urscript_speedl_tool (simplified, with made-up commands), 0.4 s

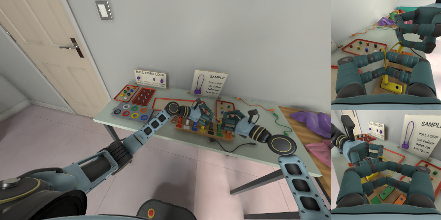R 277 402 359, -53 24 82, 84 0 54, 0, tips 19 -3 109, 19 6 111, -19 5 110, -19 -5 110. L 243 432 385, 97 25 3, 3 0 -100, 0, tips 19 7 110, 19 -9 110, -19 -6 109, -19 6 109. Base. Camera 513, 0 71 70, 100 0 0

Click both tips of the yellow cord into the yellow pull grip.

right: speedl(in_tool([0.000, 0.000, 0.000, 0.00, 0.00, 0.00]), a=5)
right: rq_move(255)
right: set_thumb([0.000, 0.000, 0.000])
right: set_index([0.000, 0.000, 0.000])
right: set_middle([0.000, 0.000, 0.000])
right: set_ring([0.000, 0.000, 0.000])
left: speedl(in_tool([-0.002, 0.003, -0.011, 0.00, 0.00, 0.00]), a=5)
left: rq_move(255)
left: set_thumb([0.000, -0.011, -0.013])
left: set_index([0.000, 0.016, -0.021])
left: set_middle([0.000, 0.016, -0.018])
left: set_ring([0.000, -0.016, -0.021])
set_base([0.000, 0.000, 0.000])
